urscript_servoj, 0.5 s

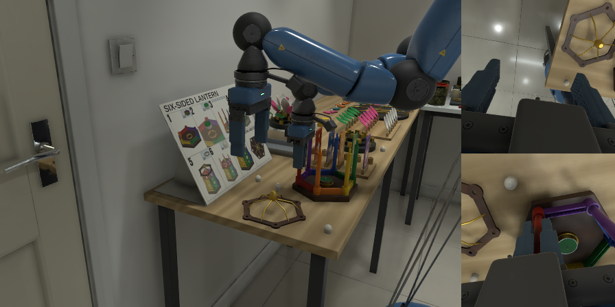R joints -38 28 52 0 -80 38, 482 97 83, 1 0 -100, 0 -100 0, 11. L joints 27 18 96 0 -114 -27, 479 416 236, 0 0 -100, 0 -100 0, 94. Torso joints 832. Base. Camera 125 1092 489, 48 -81 -34, -86 -51 0
servoj([-0.6614, 0.4947, 0.9076, -0.0060, -1.4012, 0.6653]) # right
rq_move(225) # right
servoj([0.4647, 0.3078, 1.6835, -0.0001, -1.9918, -0.4647]) # left
rq_move(0) # left
set_torso([0.832])
set_base([0.000, 0.000, 0.0000])

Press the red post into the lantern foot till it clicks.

servoj([-0.6563, 0.5080, 0.8362, 0.0021, -1.3451, 0.6593]) # right
rq_move(169) # right
servoj([0.4628, 0.3178, 1.6695, -0.0009, -1.9907, -0.4631]) # left
set_torso([0.831])
set_base([0.000, 0.000, 0.0005])
